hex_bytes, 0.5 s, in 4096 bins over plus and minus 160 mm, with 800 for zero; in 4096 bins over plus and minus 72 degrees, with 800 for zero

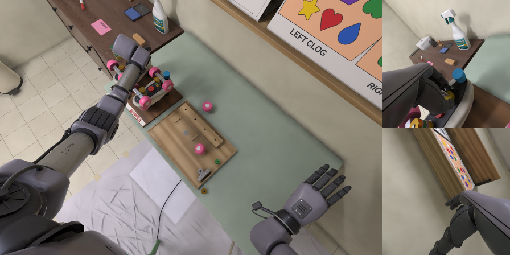R 368 570 44, 82 44 37, 18 -80 57, 96, tips 15 -12 123, 26 105 124, 5 106 125, -16 106 122, -40 102 103. L -260 727 623, 1 100 0, 33 0 -94, 16, tips 15 -29 124, 22 -62 126, 5 -60 125, -12 -43 55, -28 -40 51. Base. Head 33 69. Camera 869, 0 93 36, 100 0 0

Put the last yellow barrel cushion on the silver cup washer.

800800800800800800000800800800800800800800800800800800800800800800800800800800800800AF07FA85A80480F78D8048007738027FE81282D7FC807824800800800800800
